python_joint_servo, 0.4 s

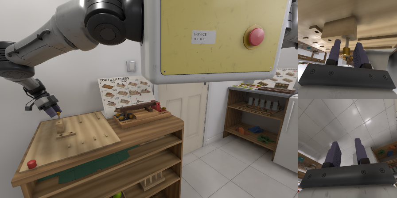R joints 78 79 -81 125 -94 88 140, 390 -381 277, 1 0 -100, 100 -6 1, 35. L joints 54 67 -76 50 116 -81 -124, 449 610 102, -7 -46 -88, 99 -16 0, 32. Torso joints 471. Base. Camera -349 197 367, 95 -15 -26, -16 -99 -2
right.servo_j([1.354, 1.373, -1.420, 2.186, -1.645, 1.539, 2.443])
right.gripper.move(0.035)
left.servo_j([0.947, 1.162, -1.321, 0.876, 2.033, -1.421, -2.172])
left.gripper.move(0.032)
torso.move(0.471)
base.move(0.000, 0.000, 0.000)

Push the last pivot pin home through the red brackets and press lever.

left.servo_j([0.949, 1.160, -1.322, 0.875, 2.029, -1.424, -2.168])
left.gripper.move(0.000)
